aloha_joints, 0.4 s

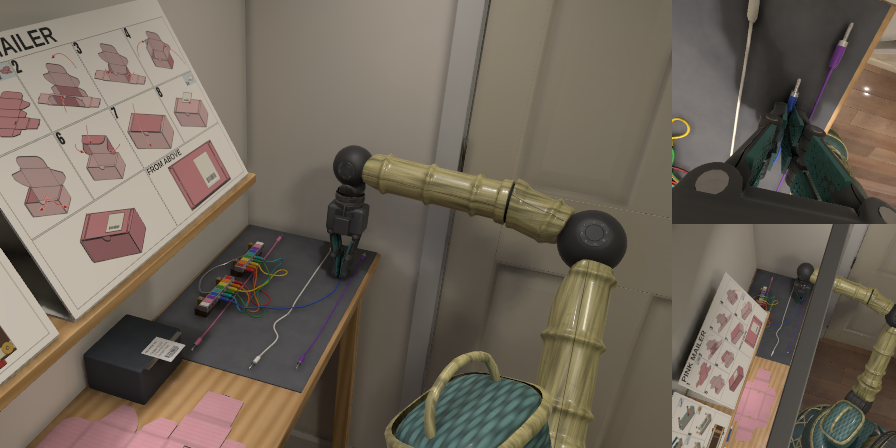R joints 163 42 25 92 -38 -90 83, 665 -398 24, -5 11 -99, -89 -45 -1, 6. Torso joints 97. Base. Camera -118 454 763, 60 -64 -48, -70 -71 6
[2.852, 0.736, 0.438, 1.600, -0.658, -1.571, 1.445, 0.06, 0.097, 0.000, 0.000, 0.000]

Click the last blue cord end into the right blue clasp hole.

[2.783, 0.779, 0.585, 1.548, -0.666, -1.594, 1.089, 0.00, 0.098, 0.000, 0.000, 0.000]
